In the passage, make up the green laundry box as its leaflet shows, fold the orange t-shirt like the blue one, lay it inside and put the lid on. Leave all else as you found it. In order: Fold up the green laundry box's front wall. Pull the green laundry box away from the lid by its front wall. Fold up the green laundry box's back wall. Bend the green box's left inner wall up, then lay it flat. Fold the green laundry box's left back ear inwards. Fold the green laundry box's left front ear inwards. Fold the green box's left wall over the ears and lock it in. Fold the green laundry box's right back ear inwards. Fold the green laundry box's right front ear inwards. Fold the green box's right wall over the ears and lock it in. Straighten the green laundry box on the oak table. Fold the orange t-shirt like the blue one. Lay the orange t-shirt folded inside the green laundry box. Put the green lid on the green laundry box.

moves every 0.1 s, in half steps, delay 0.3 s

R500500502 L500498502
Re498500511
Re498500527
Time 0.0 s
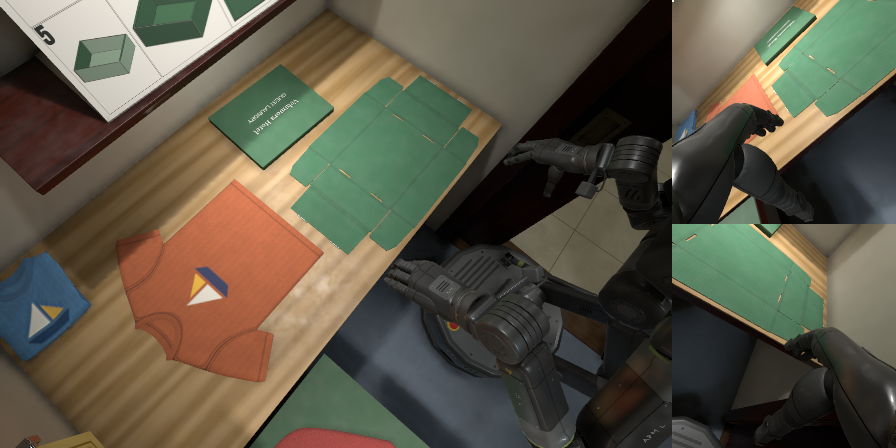C569 R635692358500600500433500574096t515488623i521606624m504606625r487607622l472604602e711696342 L559676285500600500567500426096t515512623i521394624m504394625r487393622l472396602e614668214

hold
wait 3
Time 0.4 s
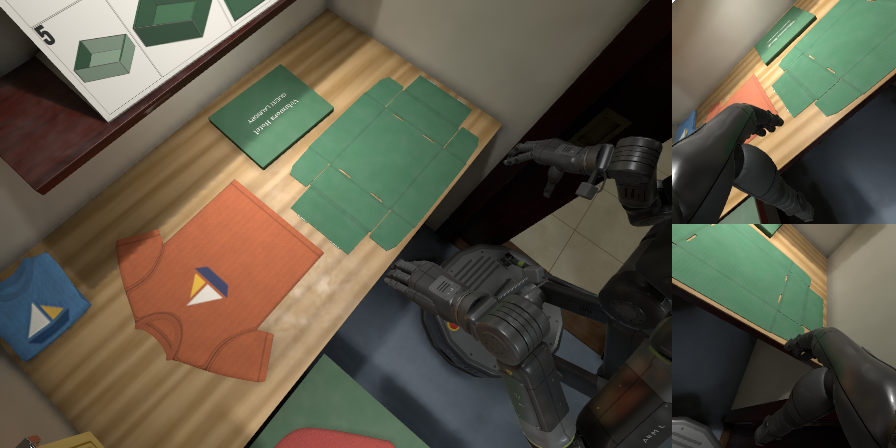C569 R635692358500600500433500574096t515488623i521606624m504606625r487607622l472604602e710696344 L559675285500600500567500426096t515512623i521394624m504394625r487393622l472396602e614668214

B501503501
B502511504
B504523508
B505535513
L491504497 B506544516
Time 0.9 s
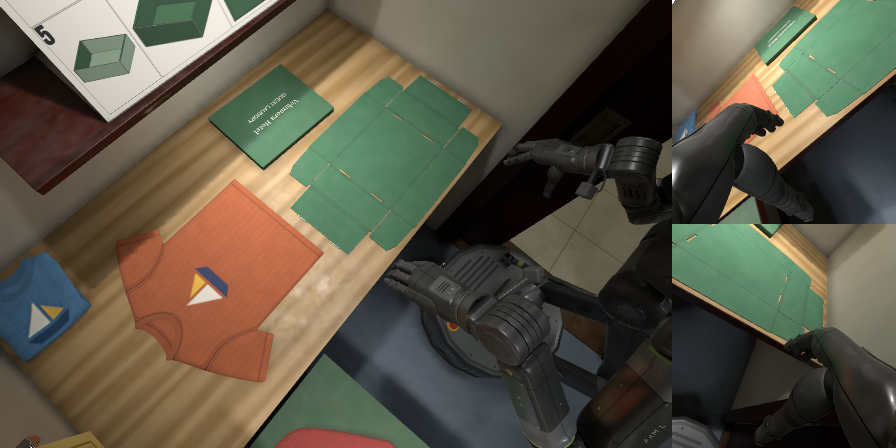C569 R635692358500600500433500574096t515488623i521606624m504606625r487607622l472604602e710696345 L559675285500600500567500426096t515512623i521394624m504394625r487393622l472396602e614668214

B507551518
B509555520
B509557521
B508556521
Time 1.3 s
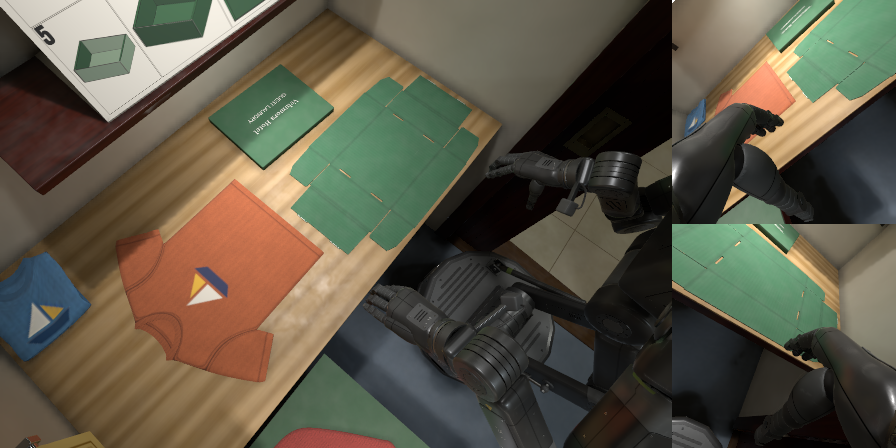C569 R620693347500600500430500571096t515488623i521606624m504606625r487607622l472604602e698696339 L547676271500600500570500429096t515512623i521394624m504394625r487393622l472396602e606668204

B507552519
R503498504 B507544516
B506536513
B504526509
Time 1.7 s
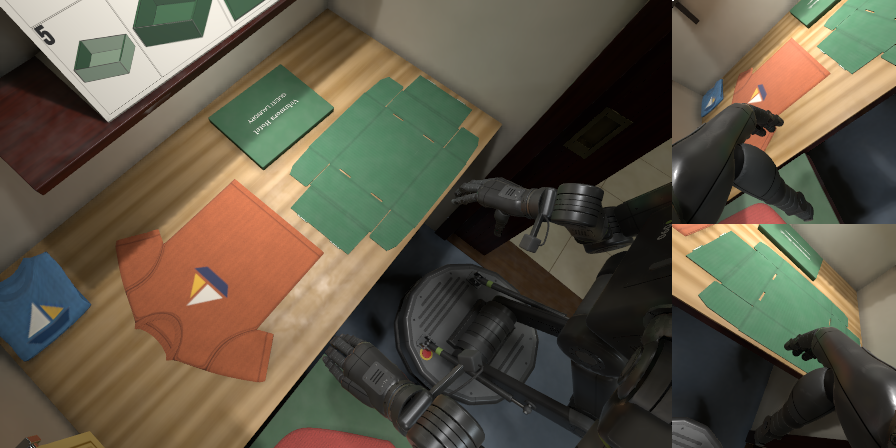C569 R597693329500600500426500567096t515488623i521606624m504606625r487607622l472604602e676696326 L529676249500600500574500433096t515512623i521394624m504394625r487393622l472396602e593668186

B502515505
hold
hold
hold
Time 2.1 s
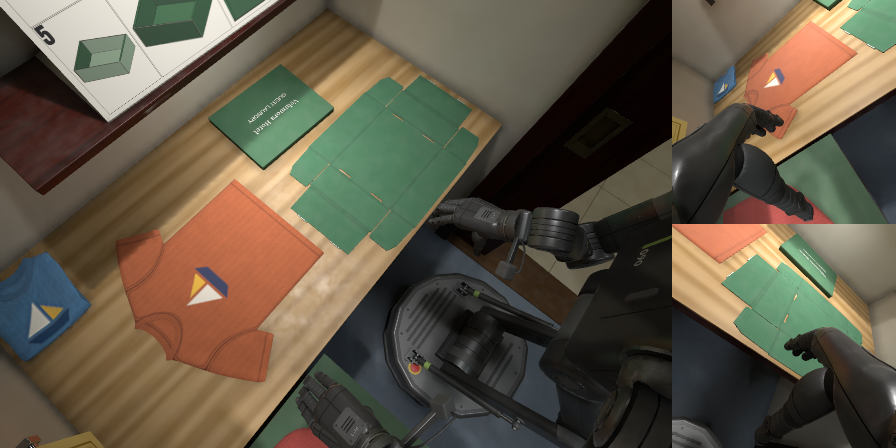C569 R585692319500600500423500564096t515488623i521606624m504606625r487607622l472604602e663696317 L520676236500600500577500436096t515512623i521394624m504394625r487393622l472396602e584668174

hold
hold
hold
hold
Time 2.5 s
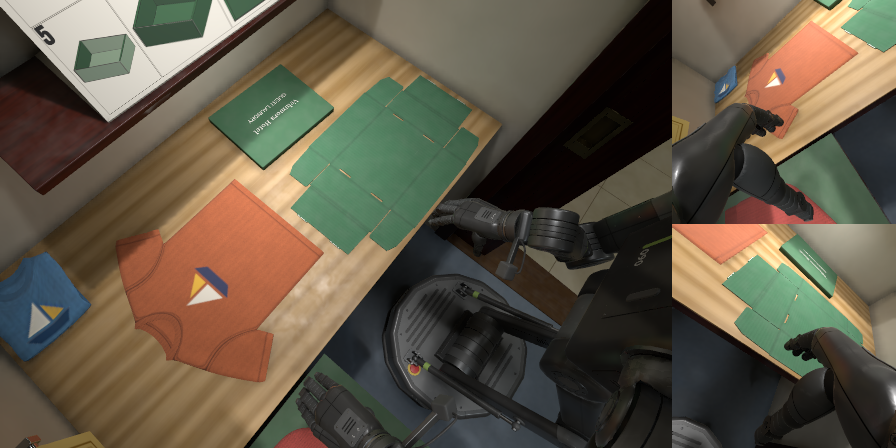C569 R586692319500600500423500564096t515488623i521606624m504606625r487607622l472604602e662696316 L520675236500600500577500436096t515512623i521394624m504394625r487393622l472396602e583668173

hold
hold
hold
hold
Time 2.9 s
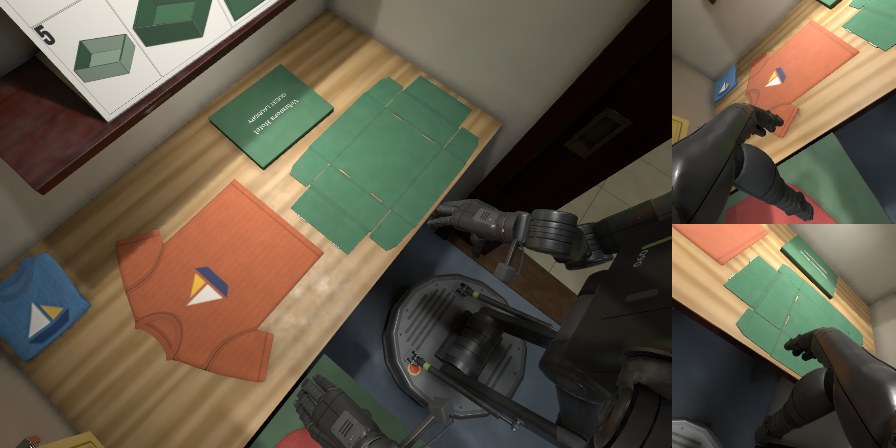C569 R585692318500600500423500564096t515488623i521606624m504606625r487607622l472604602e661696316 L520676236500600500577500436096t515512623i521394624m504394625r487393622l472396602e583668173

Rt505503501i500503499
Rt534524502i501513494m500508499r500503499
Rt557554489i503522488m500522494r499512496l498504497
Rt552579468i505531477m500535486r497525488l494507495
Rt514587454m500531484r496527484l491513489
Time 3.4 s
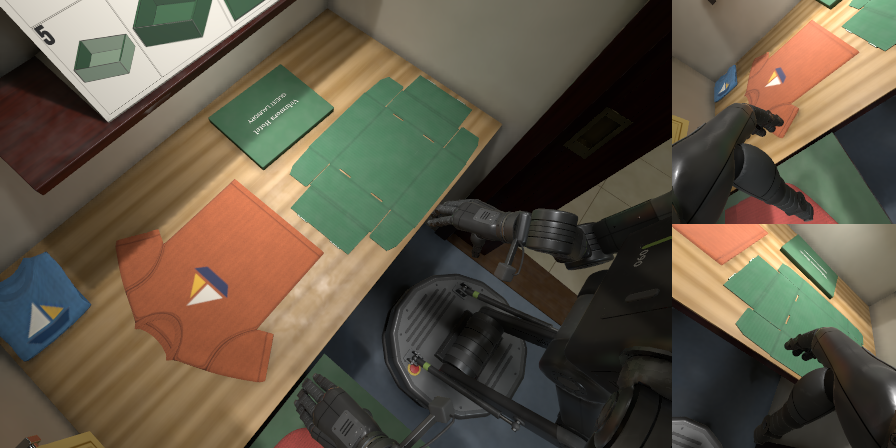C569 R585692318500600500423500564096t519490624i521608624m504607625r487607622l472604602e661696316 L520676236500600500577500436096t515512623i521394624m504394625r487393622l472396602e583668173

Rt485565462m501521486r497519487l491515486
Rm501512489r498510491l494511489
Rt487510496i501502497m500506494r499504496l496508492
Rt497501500i499486507m500493505r500498501l498502497
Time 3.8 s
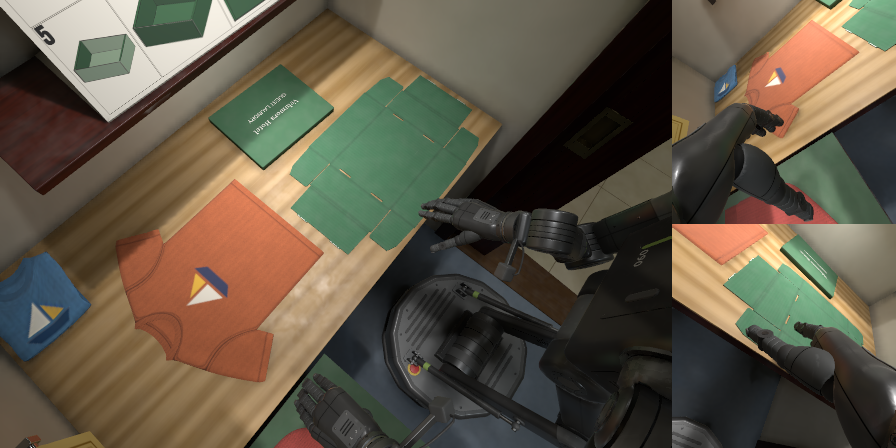C569 R585692318500600500423500564043t577582586i526637605m504644610r484634608l465612597e661696316 L520676236500600500577500436096t515512623i521394624m504394625r487393622l472396602e583668173

Rt502497502i498462510m500467516r501480511l501493504
Rt503496503i497451503m500446511r503456512l504473510
Rt505495503i498463494m500448501r503449501l506458504
Rr502462492l505462494
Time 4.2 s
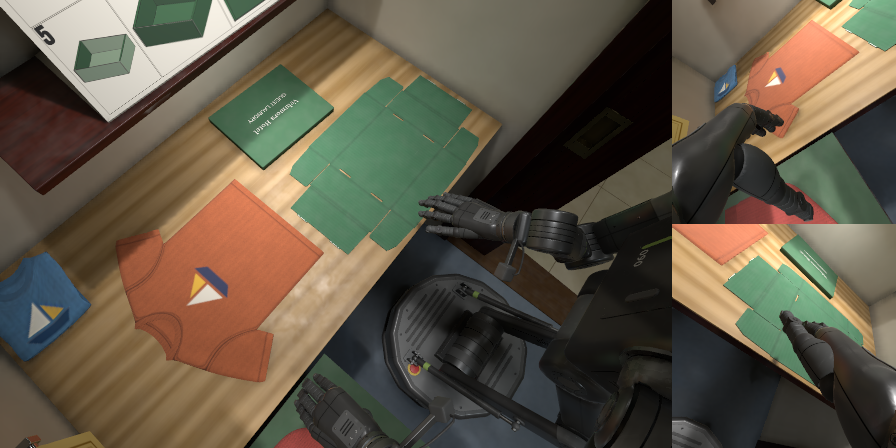C569 R585692318500600500423500564021t559601576i525629610m504646608r483638604l461619591e661696316 L520676236500600500577500436096t515512623i521394624m504394625r487393622l472396602e583668173

Ri500493496
Ri500497497m500495497
Ri500498498r500498499l501498499
R500500514e498500514 L503502520500506500500t500495501i500505501m500506500r500506500l500504502
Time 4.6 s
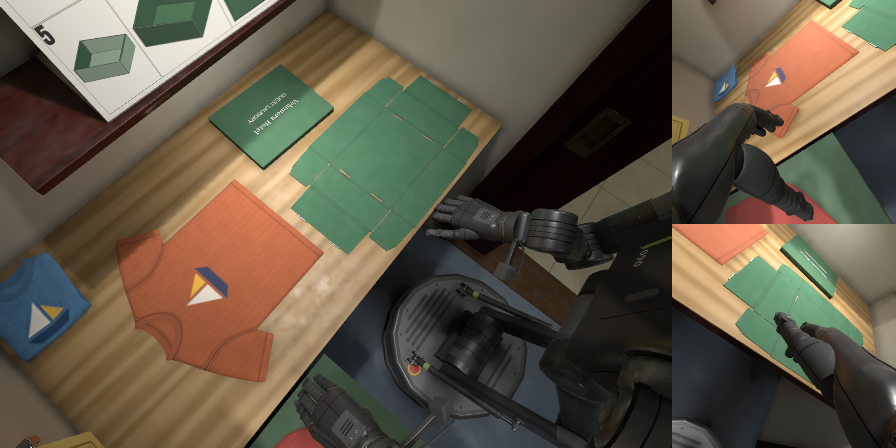C569 R585692318500600500423500564000t564596579i523583607m504588614r486581608l468573594e661696316 L520676236500600500577500436096t515512623i521394624m504394625r487393622l472396602e583668173

R502500536e499500543 L510506547500516500500t500489501i500511501m500511500r500511500l500508504
R501500557e501498557 L514510571500524500500t500489501i500512501m500512500r500512500
R501500563e506498550 L516512581500528500500t500488500i500512500m500512500r500512500l500505502
R502500560 L516512582500528500500t500488500i500511500m500512500r500512500l501506503
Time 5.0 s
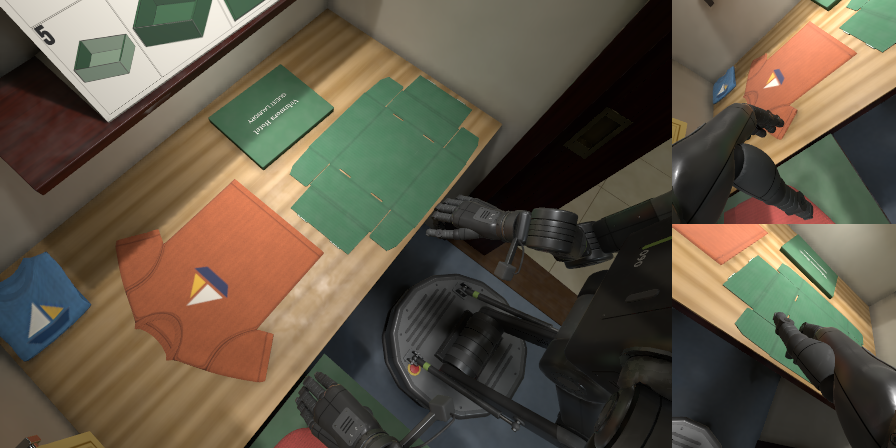C569 R585692320500600500423500564000t564596579i523581605m505585612r486578606l469569591e661696317 L520676238500600500575500434096t515509624i521398625m504397625r488397622l472398604e583668173

R504500560 L518512580500528500500t500488500i500511500m500512500r500512500l501510503
R504500560 L517512578500526500500t500494500i500502500m500502500r500506500l500510502
R502500560 L517512578500526500500t501479498i500510499m500505499r500504500l500508501
R502500560e509496539 L516512581502528500500t500498500i500502500m500503500
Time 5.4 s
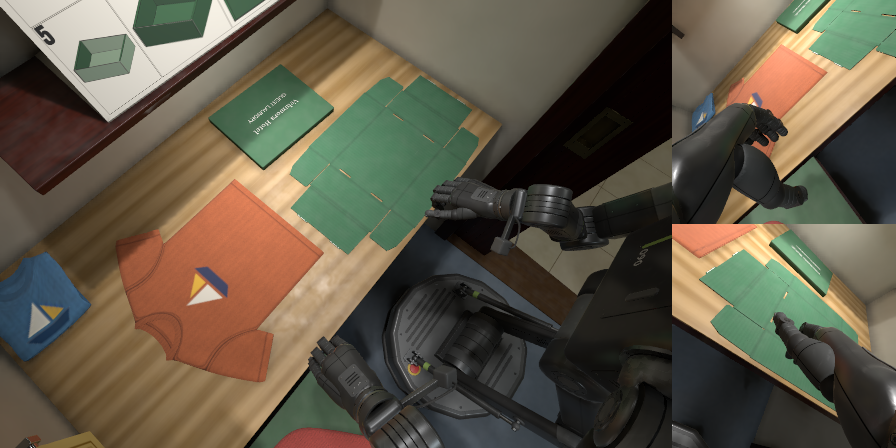C569 R586693331500600500423500564000t564596579i523581605m505585611r486578606l469569591e662696326 L524679253500600500561500421064t515493624i521414626m504414625r488413622l472407608e575666175

R502502562e512490557 L516512582502528500500t501488498i500508499m500507499
R502502560e516486568 L516512581502526500500t499508500i500498500m500501500l500501500
R502500560e518482570 L518512580500526500500
R502500560e516482560 L518512580500528500500t499508501m500498501
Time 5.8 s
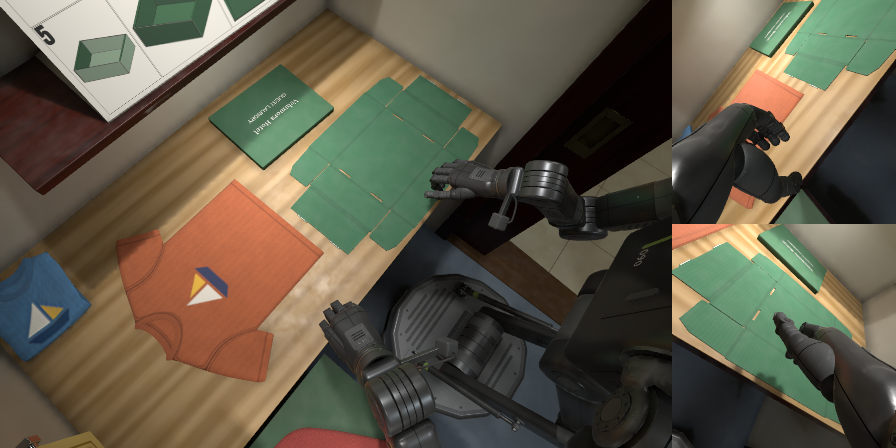C569 R586693343500600500423500564000t564596579i523581605m505585611r486578606l469569591e664695333 L527681268500600500545500411045t515481624i521421625m504419625r488419622l472416609e564664180

R502500560e516486544 L518512580502528500500
R504500560 L517512578502528500500
R504498558 L517512578502528500500
R500500557 L517512578500528502500
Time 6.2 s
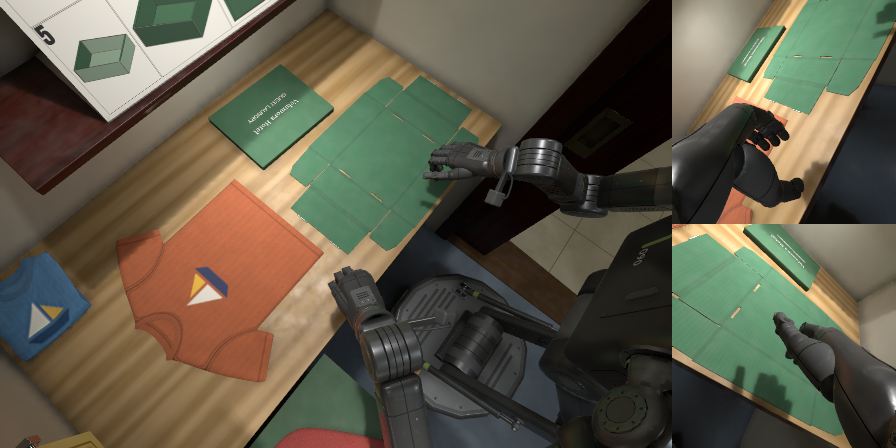C569 R586693355500600500423500564000t564596579i523581605m505585611r486578606l469569591e668692346 L530684284500600499528499404052t515486624i521420625m504420625r488419622l472417609e556666191

R493502556 L518512580500526502500e485522580
R483504554 L517512578500526500500
R474506549 L519512578502528500500
R467508544 L519512578502528500500
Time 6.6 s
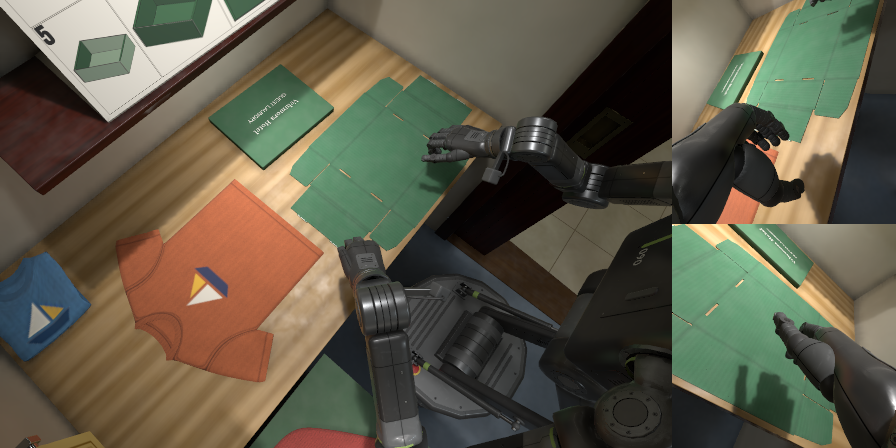C569 R586693366500600500423500564000t564596579i523581605m505585611r486578606l469569591e670690351 L533687299500600499509499400052t515487624i521420625m504420626r488419622l472417609e550670205

R465508543 L519512578502528500500
R463508545 L517514576500526500500
R465508544 L515518575500524500500
R465506544 L515524575500524500500
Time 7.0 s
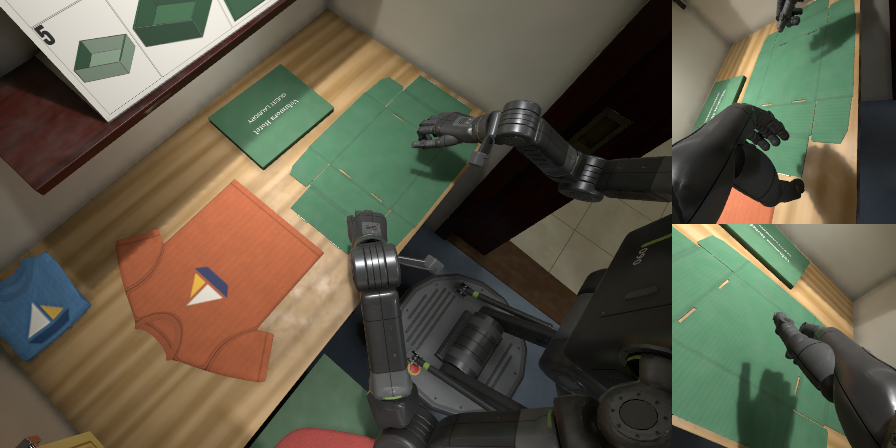C569 R581695376500600500423500564000t564596579i523581605m505585611r486578606l469569591e667688355 L537690315500600500490500400052t515487624i521420625m504420626r488419622l472417609e548673221

R467506544 L512526573502526500500
R467506542 L514524573502526502500
R467506542 L514524573502524502500
R465506543 L514524573500524502500
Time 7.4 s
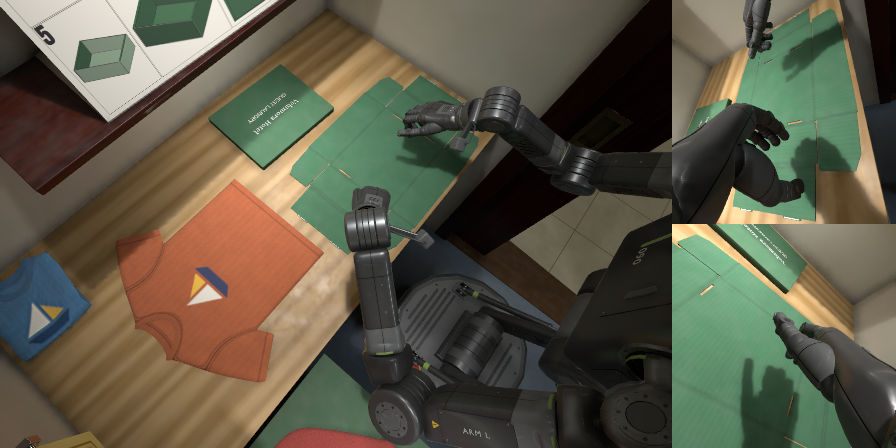C569 R574697385501600500423501564000t564596579i523581605m505585611r486578606l469569591e662685358 L540694330500600499473499404052t515487624i521420625m504420626r488419622l472417609e547673236

R465506544 L512524573500524500500
R467506542 L514524573502526500500
R467506542 L514524573502526500500
R467506542 L514524571502524502500
